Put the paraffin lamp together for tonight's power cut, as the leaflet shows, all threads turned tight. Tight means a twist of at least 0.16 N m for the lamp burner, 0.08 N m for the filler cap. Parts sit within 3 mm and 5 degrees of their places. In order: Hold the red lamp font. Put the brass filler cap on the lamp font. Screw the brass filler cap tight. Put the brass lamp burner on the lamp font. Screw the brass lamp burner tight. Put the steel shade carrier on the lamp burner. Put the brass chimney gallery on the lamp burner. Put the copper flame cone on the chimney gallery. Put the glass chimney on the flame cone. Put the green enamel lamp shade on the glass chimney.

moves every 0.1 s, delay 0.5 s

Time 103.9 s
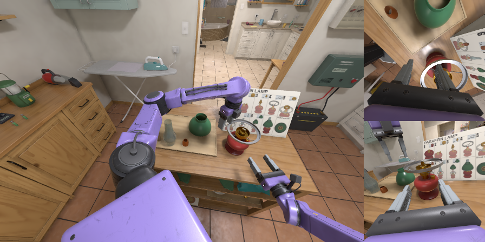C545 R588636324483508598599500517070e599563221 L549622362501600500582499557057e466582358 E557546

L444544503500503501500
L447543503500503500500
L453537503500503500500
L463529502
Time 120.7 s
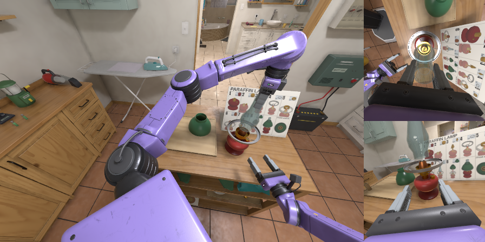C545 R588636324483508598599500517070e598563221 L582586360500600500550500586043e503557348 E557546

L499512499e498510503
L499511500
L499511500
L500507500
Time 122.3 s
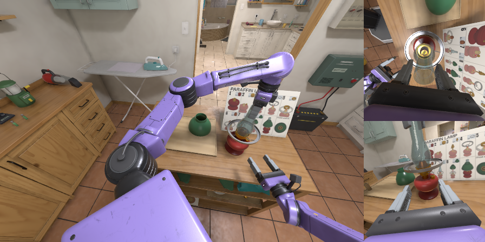C545 R588636324483508598599500517070e599563221 L582599360500600500550500586057e501563350 E557546

L472470520e481490506
L460488531e468501514
L453503537500500500538e460508518
L453520537e456515518
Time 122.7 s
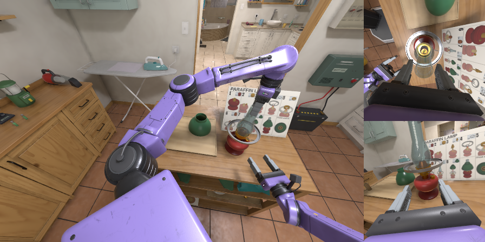C545 R588636324483508598599500517070e598563221 L582590360500600500550500586057e502558349 E557546

L456532534e459523517
L461542529
L464547527
L466549526
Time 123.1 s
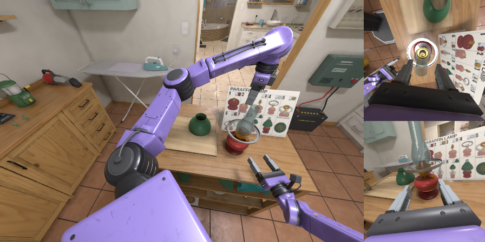C545 R588635325483508598599500517070e598563221 L571583369500600500550500586068e493557352 E557546

L465550527
L465549526
L465550526e469521502
L466549526e472519499
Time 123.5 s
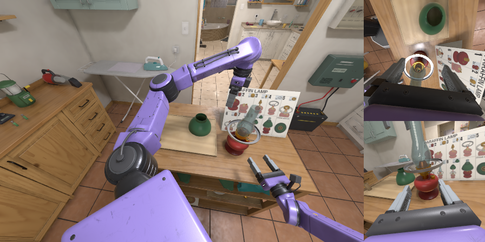C545 R588636324483508598599500517070e599564221 L557596379500600500550500586094e480565357 E557546

L466549526e474518498
L467547526e475515497
L469544523
L475535519
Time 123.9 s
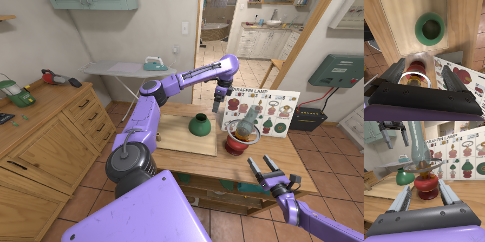C545 R588636324483508598599500517070e599564221 L546613388500600500550500586094e469572358 E557546

L482525513
L490514507
hold
hold
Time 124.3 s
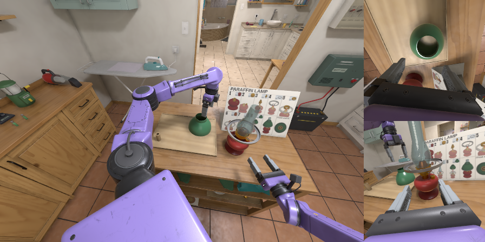C545 R588636324483508598599500517070e599563221 L535628396500600500550500586094e460577358 E557546

hold
L501506500
L502514500
L502521499
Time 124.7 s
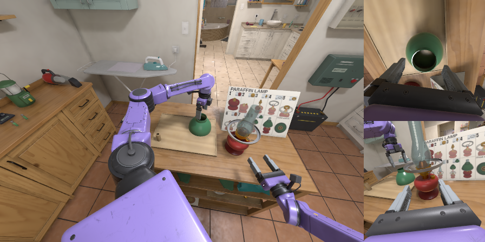C545 R588636324483508598599500517070e599563221 L530635400500600500550500586094e458579357 E557546

L502523499
L501521500
L500518500
L500511500
hold
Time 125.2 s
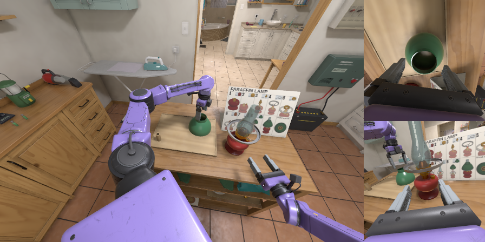C545 R588636324483508598599500517070e599563221 L530639400500600500550500586094e458579357 E557546

hold
hold
L500500499500500500460
L500500500500500500460
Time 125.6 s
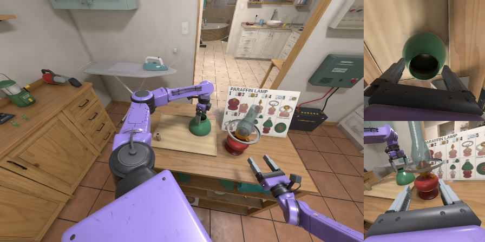C545 R588636324483508598599500517070e599563221 L531645400500600500550500586094e459581357 E557546

L500500500500500500460
L500500500500500500490
L500498500500500500490
L500492500500500500490
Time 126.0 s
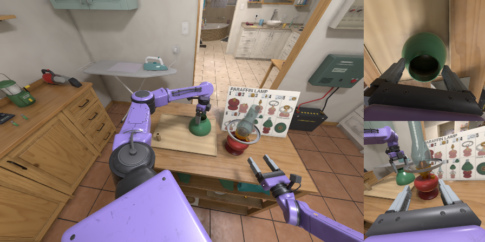C545 R588636324483508598599500517070e599563221 L531645400500600500550500586077e459581357 E557546

L500484500
L500479499
L500478499
L500484499
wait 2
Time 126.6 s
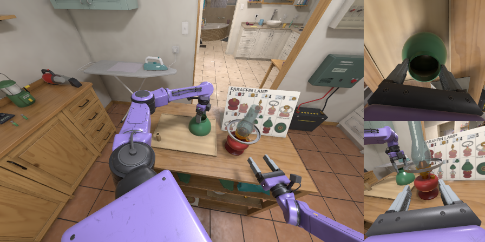C545 R588636324483508598599500517070e599563220 L531644400500600500550500586077e459580357 E557546

L500499500
hold
hold
L502492497
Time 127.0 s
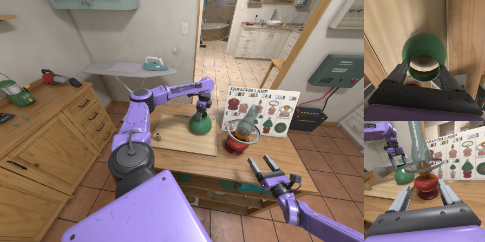C545 R588636324483508598599500517070e599563221 L531638400500600500550500586077e458579357 E557546

L504484494
L507471489e500495500
L508460485e500494500
L511449481e503491501
L512442479e507488502
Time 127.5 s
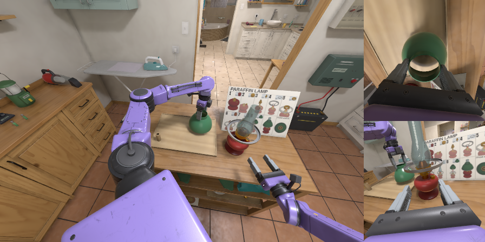C545 R588636324483508598599500517070e599563221 L531638400500600500550500586077e458579357 E557546

L514437477
L515435476
L515435476
L515435476
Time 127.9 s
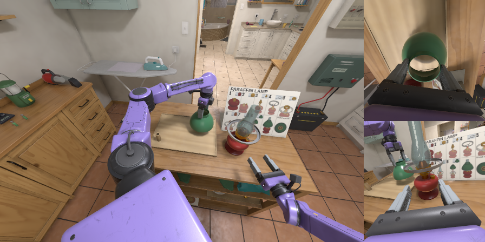C545 R588636324483508598599500517070e599563221 L533629396500600500550500586077e458577357 E557546

L514435476
L514435476
L515435476
L516436476e520455490
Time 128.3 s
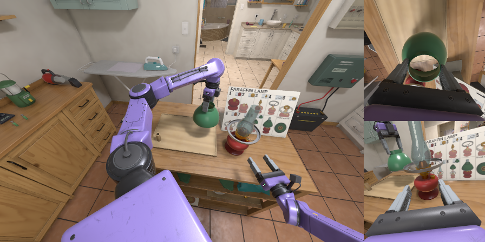C545 R588636324483508598599500517070e599563221 L537608389500600500550500586077e462571358 E557546

L522439475e523449485
L528443474e527445479
L538453472e536449475
L548463472e544459472
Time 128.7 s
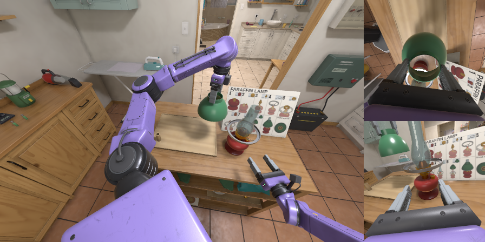C545 R588636324483508598599500517070e599563221 L541590382500600500550500586077e466564357 E557546

L556479474e553475474
L561492477
L559503480
L552507484
